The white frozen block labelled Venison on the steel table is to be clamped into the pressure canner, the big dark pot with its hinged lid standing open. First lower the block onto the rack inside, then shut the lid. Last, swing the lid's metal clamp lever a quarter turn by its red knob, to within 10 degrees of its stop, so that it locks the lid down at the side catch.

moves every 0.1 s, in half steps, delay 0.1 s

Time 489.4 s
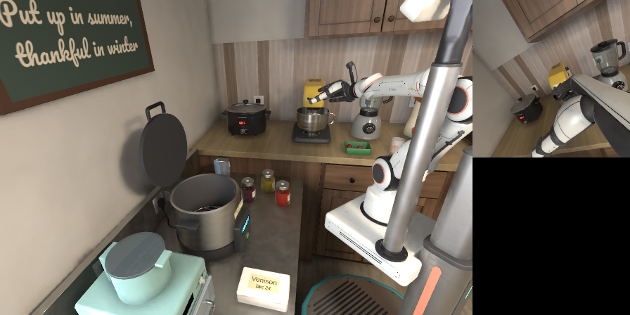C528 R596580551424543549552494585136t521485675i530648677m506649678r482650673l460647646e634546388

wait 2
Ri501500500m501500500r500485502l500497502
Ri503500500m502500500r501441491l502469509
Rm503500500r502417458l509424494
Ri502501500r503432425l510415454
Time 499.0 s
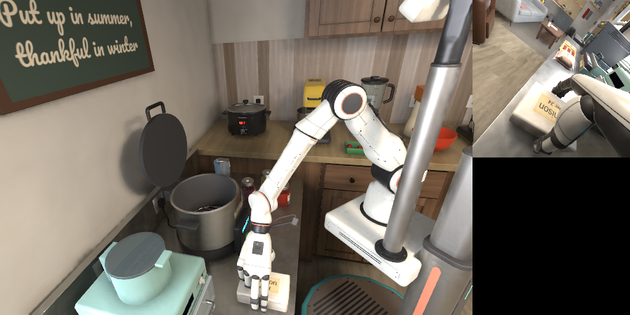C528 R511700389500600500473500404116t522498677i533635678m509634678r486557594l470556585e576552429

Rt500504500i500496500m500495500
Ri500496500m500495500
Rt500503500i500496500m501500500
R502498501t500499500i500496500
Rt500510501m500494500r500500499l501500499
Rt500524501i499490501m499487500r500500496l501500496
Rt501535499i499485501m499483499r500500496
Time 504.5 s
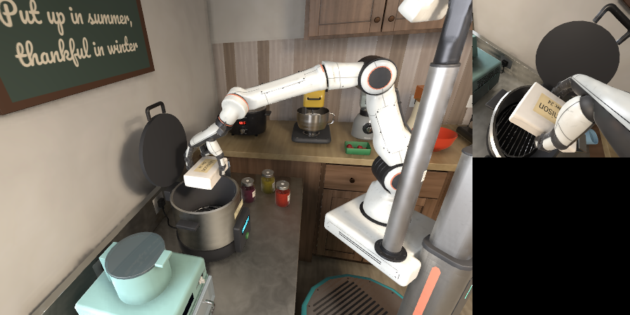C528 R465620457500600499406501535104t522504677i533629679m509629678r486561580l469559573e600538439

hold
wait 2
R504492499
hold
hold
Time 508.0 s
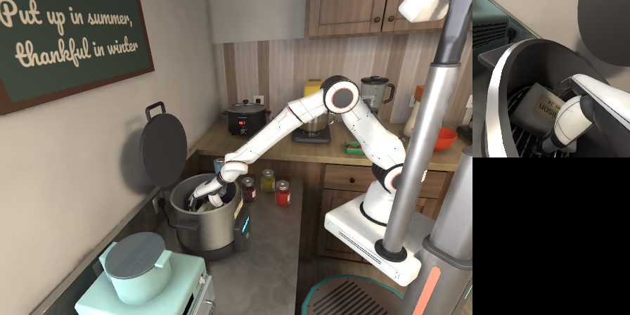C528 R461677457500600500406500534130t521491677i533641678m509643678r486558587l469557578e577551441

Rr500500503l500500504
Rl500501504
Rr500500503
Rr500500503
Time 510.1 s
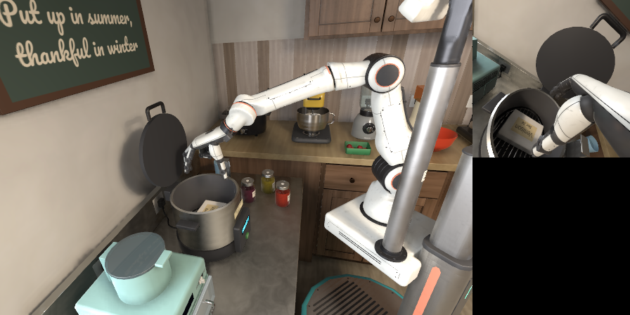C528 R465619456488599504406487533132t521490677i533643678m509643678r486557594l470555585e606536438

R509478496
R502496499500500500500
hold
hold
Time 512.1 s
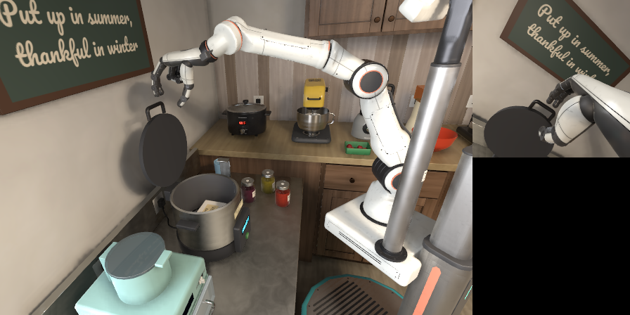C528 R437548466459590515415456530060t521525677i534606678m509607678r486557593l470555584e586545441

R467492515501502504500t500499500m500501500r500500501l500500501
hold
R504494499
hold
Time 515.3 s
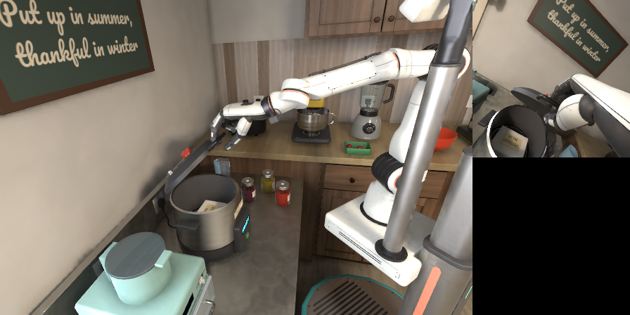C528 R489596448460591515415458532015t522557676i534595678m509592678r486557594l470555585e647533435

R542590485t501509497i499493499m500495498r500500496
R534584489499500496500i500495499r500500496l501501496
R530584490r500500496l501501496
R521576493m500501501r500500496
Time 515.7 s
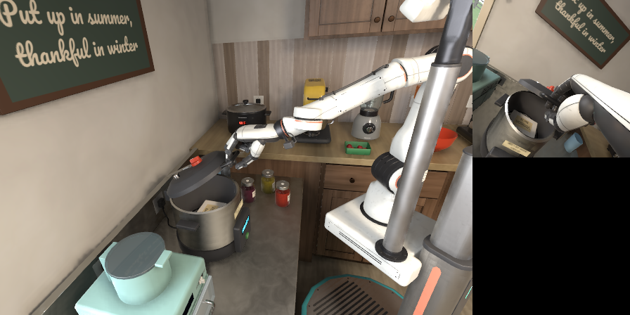C528 R497612445462591514415459532001t523565673i533589677m509586675r486557590l470556581e649534436

R516574496r500501496l500501497
R509568496497498495500t500501500r500501496l500501497
R505566497i500499500m500504502r500501496l500501497
R502556501r499501496l500501497
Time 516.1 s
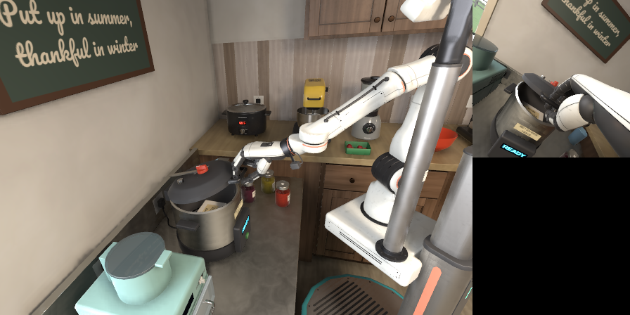C528 R501627443462592514414460532000t523566673i533588677m509581674r486558584l470557576e646533436

R499546502t500502500i500499500m500505502r499501497
R497540503i500499500r499502498l500501498
R495538503499500498500i500499500m500505502l500501499
R493534502t500501500m500506503r500502498l500501498
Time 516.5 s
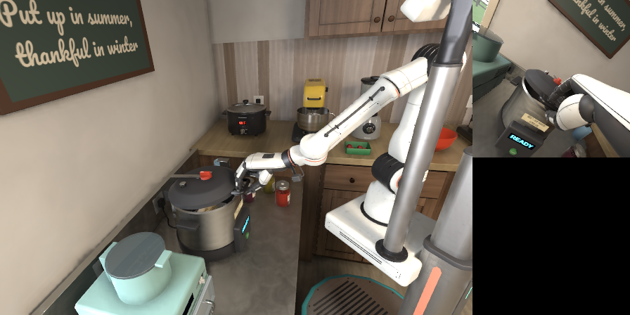C528 R502638443463592514414460532000t523567674i533587677m508579673r486559580l469559573e641533436

R493530504t499497502i500502501m501508504r500502499l500501499
R493516504t500502500i500499500m501506503r500501501l501500501
R493502504t500505498m501506502r500500501
Rt500508497i500496499m500504501
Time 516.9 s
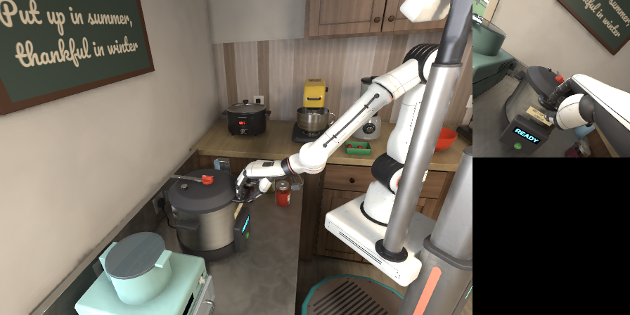C528 R503645443464592514414461532000t522564675i533587677m508578674r486561580l469560572e635532435

Rr499501499
Rt500506498m500504502
R495492505t500500499i500501500m501506502r500499502l501499502
R495490503t500488501i500505501m501510503r500498506l501498505
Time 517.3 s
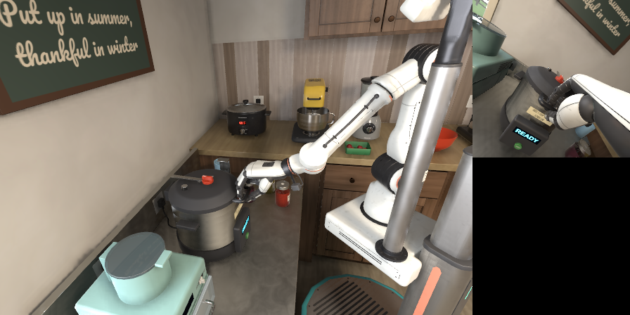C528 R503645443464592513414461532000t522565675i533584676m508578674r485561581l469559573e635532435

R497490503t500482502i500507502m501513504r500499508l501498507
R498490501t499479502m501514504r500499505
R498488501i500503501m501516504r500500503l500499502
Rm500516504r500500503l500500502
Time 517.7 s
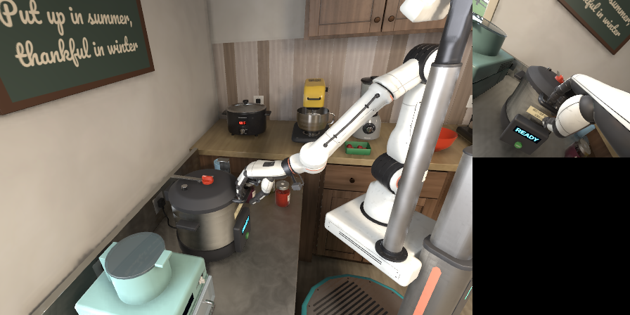C528 R503645442464592513414462533020t522545677i533591678m509582675r486559588l470557580e636532435

R495488503m500517504r500500503l500500502
R495486503m501517504r500500503l500500502
R502472501m501517503r500499502l500500502
R511460497m501512502r500499502
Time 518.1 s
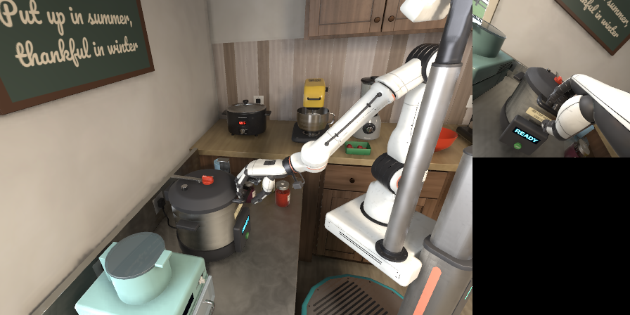C528 R504643442464592513414461532030t521541677i533591678m509594678r486559592l469557582e638532435

R508446500499500496500m500504501l501499501
R501440502498500491500m500493499r500499501l501499501
R497438503496500491500m500490498r500499501l501499501
R493444504496498491500
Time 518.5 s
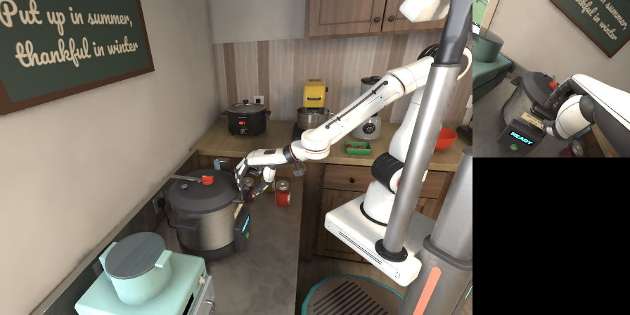C528 R505632442467594513412465533032t521541677i533591678m509597679r486557593l470556584e646533436

R486448506497496489500m500496499
R481450509497494487500
R478448510497494487500
R476454510497490489500
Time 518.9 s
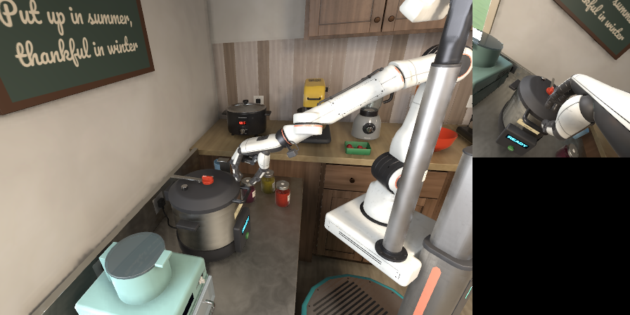C528 R501620443476597509408474531029t521541677i533591678m509592678r486557594l470555584e647533435

R472468511500482492500
R469480514502476494500
R467486515503474497500
R468490516502474499500
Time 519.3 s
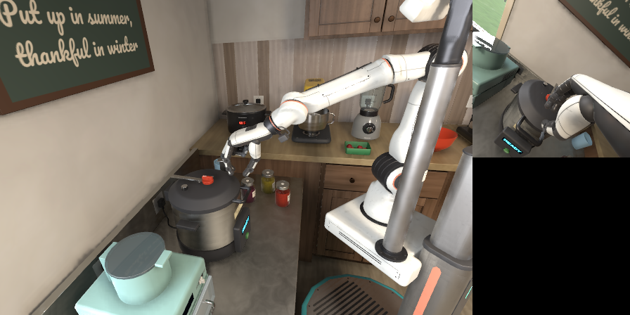C528 R495615445480598507404479518029t521541677i533591678m509592678r486557594l470555584e642533434

R468492516504474499500
R468494516504474501500
R467494515502472501500
R464494517502472499500
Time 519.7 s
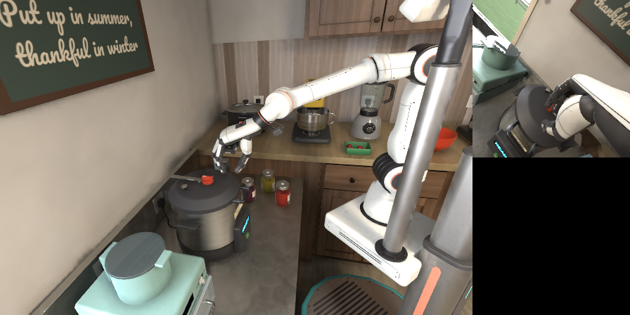C528 R487614449480598505402481495029t521541677i533591678m509592678r486557594l470555584e631532435

R458494517504468499500
R455494519504464499500
R455492520505464497500
R455492519505464497500
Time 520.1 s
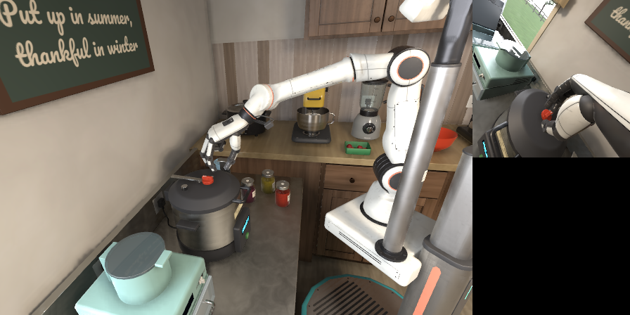C528 R476612452482598504406484470029t521541677i533591678m509592678r486557594l470555584e616534439

R457494519502464499500
R457494519502466499500
R465494515502472499500
R474496511502480499500
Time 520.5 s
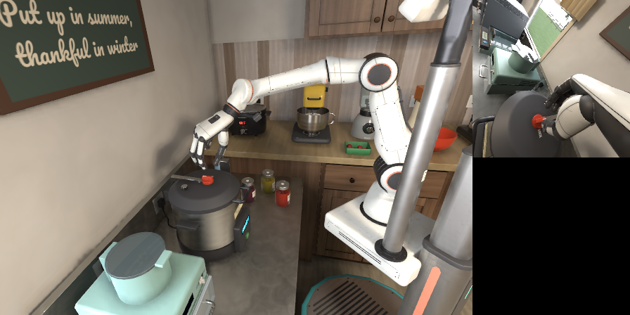C528 R467611456483598502416487447029t521541677i533591678m509592678r486557594l470555584e601538445

R490498506502490501500
hold
hold
R500510500499500496500t500496500i500504500m500504500
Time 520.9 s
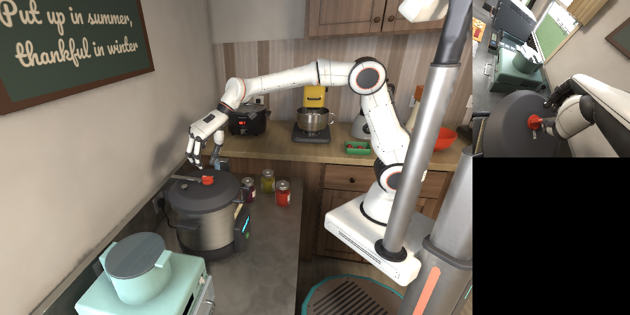C528 R465611457483598503419487443029t521541677i533591678m509592678r486557594l470555584e598539446

R496524501497498489500t500491500i500510500m500510500
R491534502498498485500t500487500i500513500m500513500
R491534502498498485500
R494532500498498485500
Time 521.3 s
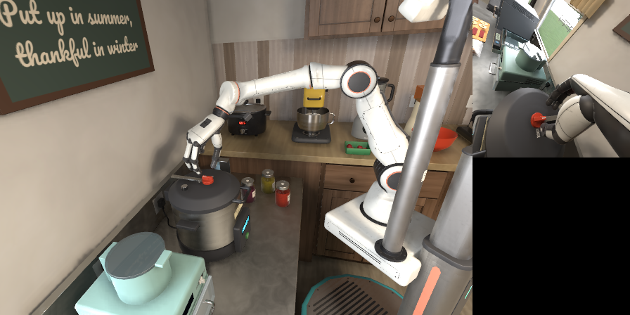C528 R464618457493600501419495442054t521529677i533604678m509604678r486557594l470555584e591543448

R496532501499500487500
R496534501500500492500
R498532499499500496500
R502530501
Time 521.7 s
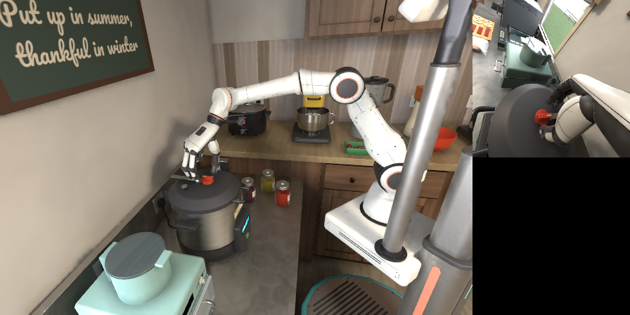C528 R463626457500600500419500441057t521527677i533605678m509605678r486557594l470555584e585547450

R504524501
R504516501
hold
hold
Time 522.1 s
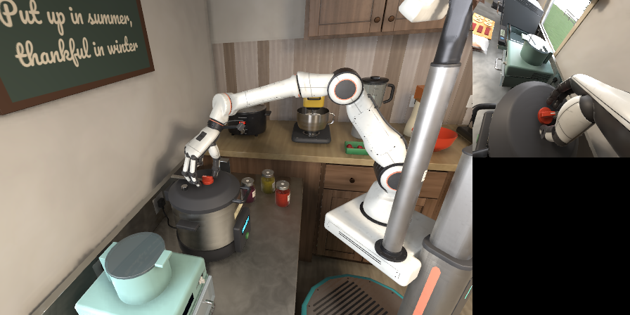C528 R463629457500600500419500441056t521527677i533605678m509605677r486557594l470555584e585547450

R502498501t500507500i500494500m500496501
R502494501
R502494499t500506500i500494500m500495500
Rt500499500i500494500m500494500
Rt500499500i500494500m500494500
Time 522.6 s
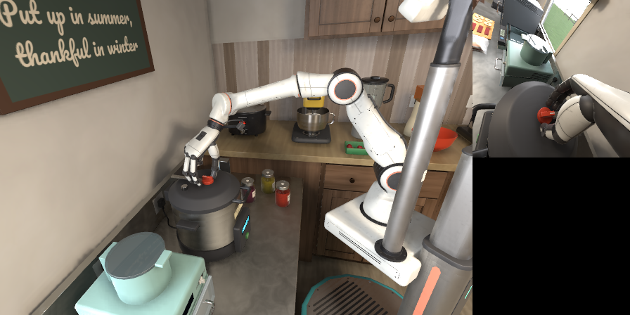C528 R463628457500600500419500441046t521532677i533599678m509601678r486557594l470555584e585547450

Ri500494500m500495500
R504496501i500494500m500494500
Ri500494500m500495500
R504496501500512500500t500502500i500498500m500499500
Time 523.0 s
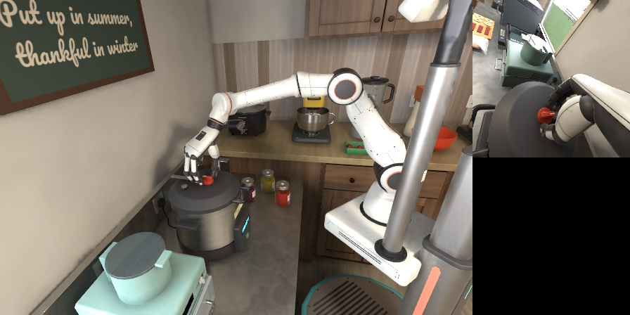C528 R463628457500600500419500441040t521531677i533591679m509594679r486557594l470555584e585547450

R504498499500526500500t501511498i500495498m499496498r500500498l500500499
R504498499500544500500t502521495i499491496m499492496r500500496l501500496
R504498499500556500500t503527493i498488496m499488495r500500496l501501496
R502496499502558501500t503525494r500500496l501501496
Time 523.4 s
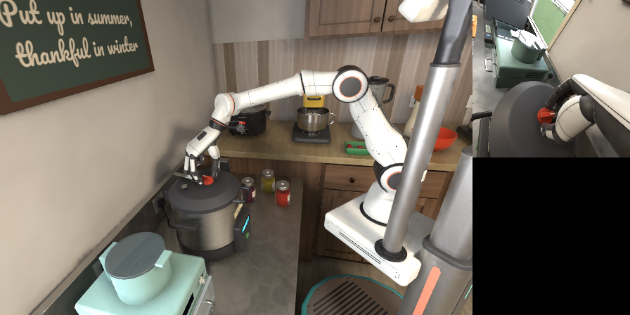C528 R463628457501600499410500457037t521533676i534590678m509592678r486557592l470555583e588545448

R503496497502552501500t503525494i498487497r500500496l501501496
R501498496501550502500i499487496r500501496
R501498496501548502500t503526494r500501496l500501497
R502498494502548501500r500501496l500501497
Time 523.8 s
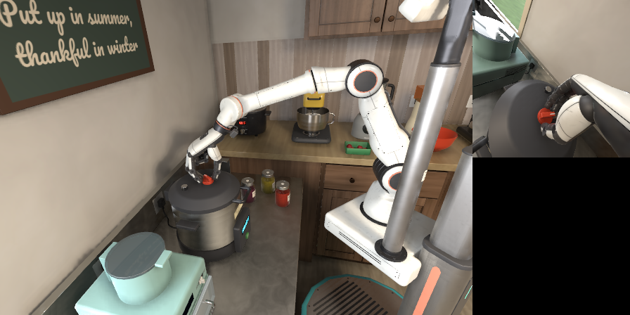C528 R463628458501600499400501501035t520534676i534589678m509591677r486557586l470557577e596540442

R500498494502548501500
R500498494502548501500t506527494r500501496l500501497
R499498496502550501500
R499498498502556501500t508527493m500494498r499502498l500501498
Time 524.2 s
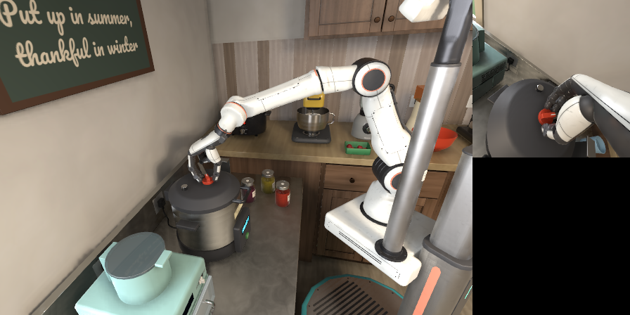C528 R464628457501600499405501532033t518534677i534587677m509588676r486558582l470558574e597540440

R497498497502560501500
R497498497502562501500
R495498496502564501500t506526493i498490497m499494497r500502499
R495498496502556501500
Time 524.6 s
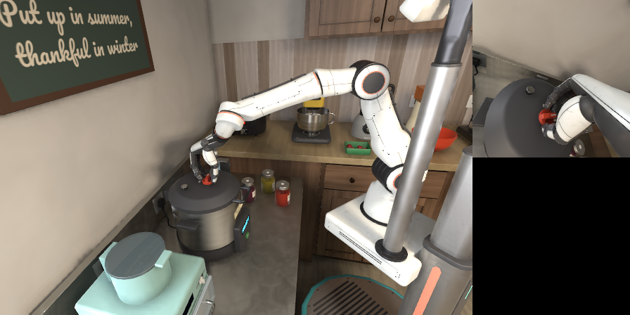C528 R464628458500600499432501573032t517534676i534587677m509587676r486560580l469559572e591542435

R495498496502542499500
R497498497502526499500
Rt512524495m500490497
R498500499
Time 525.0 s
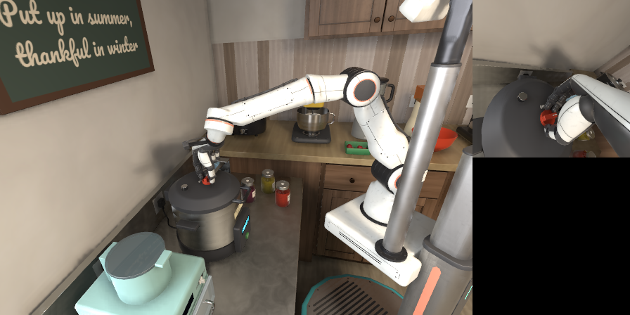C528 R464628457500600500453500588031t511536675i533586677m509590677r486561580l469559572e586545433

Rt514523495m499488496
hold
R498500499t507512498i499496499m500494498
R500498500t500501500i500501500m501500500
R500492500t500499500m500501500
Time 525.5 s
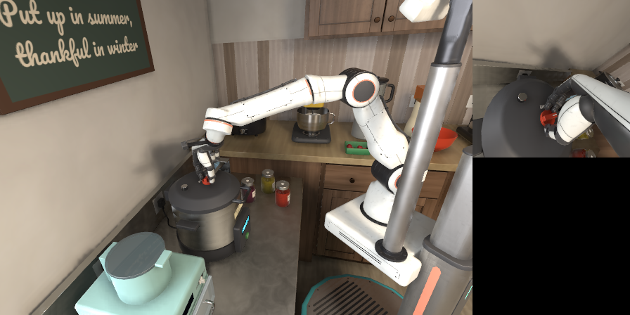C528 R463627457500600500454500589031t511536675i533585677m509590677r486561580l469559572e586545433

R500484500t500499500i500502500m500502500
R502466501t501498500i500503500m500503500
R504444501t503495500i500509500m500507500r500499502l500499502
R515426500499500504500t506491501i500515501m500512501r500500505l501496504
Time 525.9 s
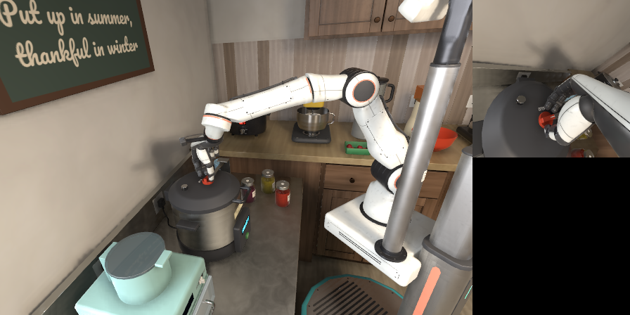C528 R463620457500600501454499589038t512532675i533590677m509594677r486561580l469559573e587545433

R532422497500500508500t507487501i500519501m500516500r500498505l501497507
R552422494501500517500t506485501i500519501m500517500r500497509l501499505
R571428491504500524500t504484500i500519500m500517500l501500503
R584436490503500526500t502486500i500515500m500515500r499501505l500500502
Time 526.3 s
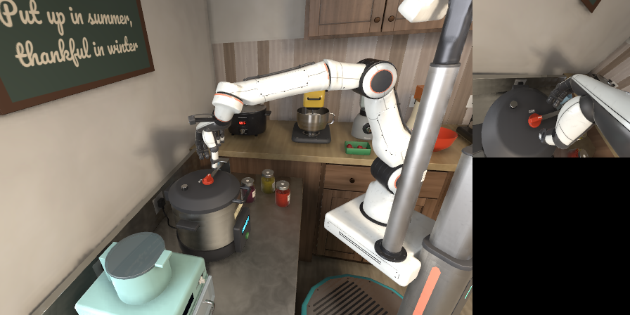C528 R472605456488599502455493589079t520515677i533615678m509615678r486557590l470556579e603537433

R584440489503500526500t501493500r500500503l500500502
R571450491503502519500t501498500r500500503l500500502
R558460494502502515500r500499502l501500502
R534476497502500509500l501500503
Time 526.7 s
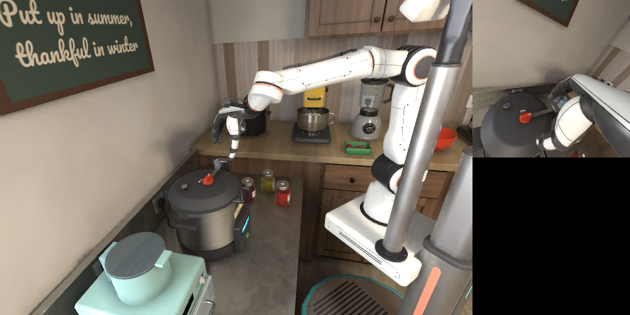C528 R487593454470595504457483589095t521508677i533624678m509625678r486558593l469556582e627532435

R515492500
hold
hold
hold
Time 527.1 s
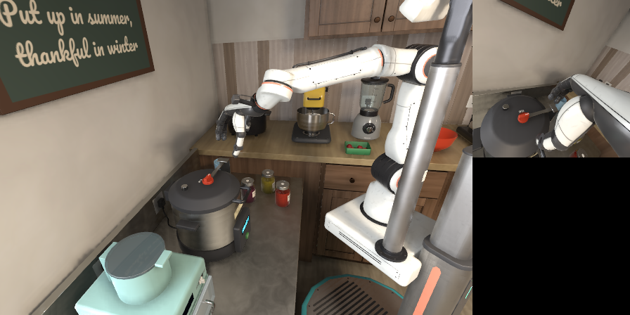C528 R488592454469595504457482589095t521508676i533624678m509625678r486557594l470556584e630532435

hold
R502498501
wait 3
R503498503
hold
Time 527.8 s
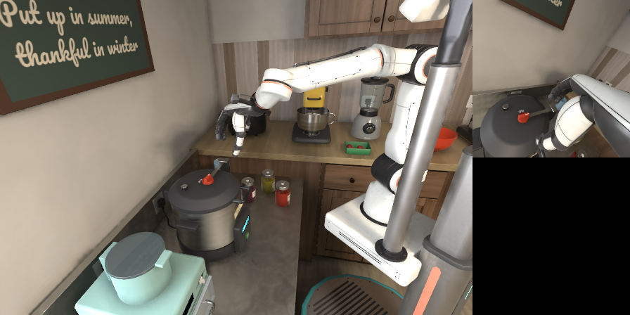C528 R488592454470595504457482589095t521508676i533624678m509625678r486557594l470556584e630532435

hold
hold
hold
hold
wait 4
